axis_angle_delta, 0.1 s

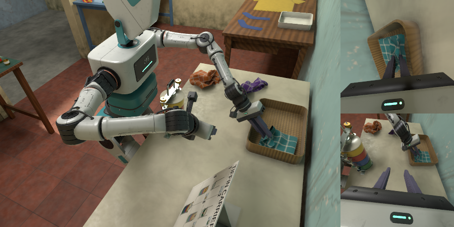R 507 -237 228, 14 69 -71, 98 -20 0, 50. L 729 3 33, 69 -10 -71, -71 10 -70, 15. Base. Camera 661 -837 855, -33 67 -66, 92 39 -6

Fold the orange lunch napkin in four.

left position: 0.0 0.0 0.0; rotation: 0.07 1.00 0.00 0.7
base: 0.0 0.0 0.0
